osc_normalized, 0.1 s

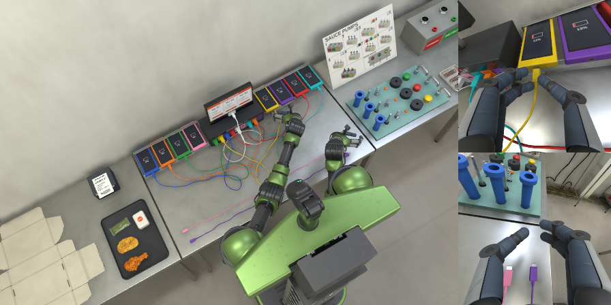R 355 -531 871, -7 -85 -52, -96 -9 28, 17, tips 0 -17 146, 12 16 146, -12 16 147. L 689 -297 823, 83 21 -51, 0 -92 -38, 8, tips 0 13 146, 12 -18 146, -12 -7 142. Base. Camera -215 277 2608, 42 -13 -90, -47 -88 -10

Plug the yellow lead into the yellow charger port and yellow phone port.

[0.000, 0.000, 0.000, 0.000, 0.000, 0.000, 0.73, 0.000, 0.000, 0.000, 0.000, 0.000, 0.000, 0.000, 0.000, 0.000, 0.009, 0.006, 0.002, 0.000, 0.000, 0.000, 1.00, 0.000, 0.000, 0.000, 0.000, 0.000, 0.000, 0.000, 0.000, 0.000, 0.000, 0.000, 0.000]
